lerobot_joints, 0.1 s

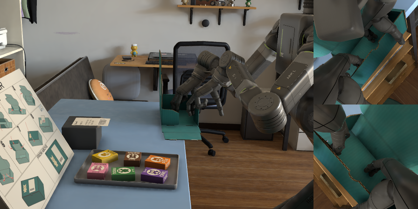R joints 32 16 -41 112 19 -94 29, 428 -58 881, -7 -3 -100, 94 32 -8, 81, tips 16 -1 126, 23 96 126, 6 94 125, -10 42 58, -22 41 52. L joints 45 33 -61 127 32 -95 56, 364 62 909, -9 2 -100, -95 28 10, 96, tips 15 12 123, 24 -100 125, 6 -106 125, -10 -40 66, -21 -39 60. Torso joints 325. Base. Camera 517 1486 1341, 2 -96 -27, -100 -3 3
{"right_j1.pos": 31.5, "right_j2.pos": 16.5, "right_j3.pos": -41.3, "right_j4.pos": 112.4, "right_j5.pos": 19.1, "right_j6.pos": -94.1, "right_j7.pos": 29.3, "right_grip.pos": 84, "right_thumb_x.pos": 16.2, "right_thumb_y.pos": -0.7, "right_thumb_z.pos": 125.6, "right_index_x.pos": 23.4, "right_index_y.pos": 96.1, "right_index_z.pos": 125.9, "right_middle_x.pos": 5.8, "right_middle_y.pos": 93.7, "right_middle_z.pos": 124.7, "right_ring_x.pos": -10.3, "right_ring_y.pos": 42.5, "right_ring_z.pos": 57.7, "right_little_x.pos": -21.6, "right_little_y.pos": 41.2, "right_little_z.pos": 52.4, "left_j1.pos": 45.4, "left_j2.pos": 32.5, "left_j3.pos": -60.9, "left_j4.pos": 127.5, "left_j5.pos": 31.9, "left_j6.pos": -94.8, "left_j7.pos": 56.4, "left_grip.pos": 100, "left_thumb_x.pos": 15.3, "left_thumb_y.pos": 12.1, "left_thumb_z.pos": 122.6, "left_index_x.pos": 24.4, "left_index_y.pos": -100.5, "left_index_z.pos": 125.1, "left_middle_x.pos": 6.3, "left_middle_y.pos": -106.5, "left_middle_z.pos": 125.2, "left_ring_x.pos": -10.1, "left_ring_y.pos": -40.0, "left_ring_z.pos": 66.1, "left_little_x.pos": -21.1, "left_little_y.pos": -39.0, "left_little_z.pos": 59.8, "t1.pos": 324.9, "forward.pos": 0.0, "left.pos": 0.0, "turn_left.pos": 0.0}

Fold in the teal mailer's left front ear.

{"right_j1.pos": 31.8, "right_j2.pos": 16.1, "right_j3.pos": -41.4, "right_j4.pos": 109.9, "right_j5.pos": 20.5, "right_j6.pos": -95.0, "right_j7.pos": 28.7, "right_grip.pos": 80, "right_thumb_x.pos": 14.8, "right_thumb_y.pos": 0.8, "right_thumb_z.pos": 126.0, "right_index_x.pos": 23.4, "right_index_y.pos": 95.4, "right_index_z.pos": 126.1, "right_middle_x.pos": 5.9, "right_middle_y.pos": 90.9, "right_middle_z.pos": 125.7, "right_ring_x.pos": -10.4, "right_ring_y.pos": 42.9, "right_ring_z.pos": 56.3, "right_little_x.pos": -20.9, "right_little_y.pos": 41.7, "right_little_z.pos": 52.0, "left_j1.pos": 45.3, "left_j2.pos": 32.8, "left_j3.pos": -61.0, "left_j4.pos": 127.6, "left_j5.pos": 32.2, "left_j6.pos": -94.4, "left_j7.pos": 55.9, "left_grip.pos": 89, "left_thumb_x.pos": 15.3, "left_thumb_y.pos": 12.2, "left_thumb_z.pos": 122.6, "left_index_x.pos": 23.3, "left_index_y.pos": -91.6, "left_index_z.pos": 127.1, "left_middle_x.pos": 6.1, "left_middle_y.pos": -107.0, "left_middle_z.pos": 124.4, "left_ring_x.pos": -10.4, "left_ring_y.pos": -40.1, "left_ring_z.pos": 66.8, "left_little_x.pos": -21.6, "left_little_y.pos": -39.1, "left_little_z.pos": 59.7, "t1.pos": 324.4, "forward.pos": 0.1, "left.pos": -0.1, "turn_left.pos": 0.0}
